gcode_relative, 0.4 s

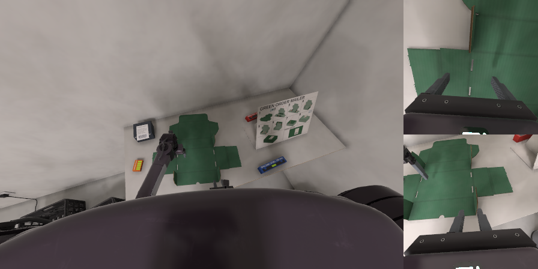R 262 -109 893, 68 -1 -73, -1 -100 0, 30. L 454 125 841, 0 -1 -100, -1 -100 1, 98. Base. Head -5 59. Camera 121 -6 1636, 51 -5 -86, -9 -100 0

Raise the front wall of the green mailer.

T1 G91 G1 X23.2 Y-14.8 Z-27.4
T2 G91 G1 X0.3 Y0.2 Z-24.0 A0.0 B0.2 C-0.1 S109.2
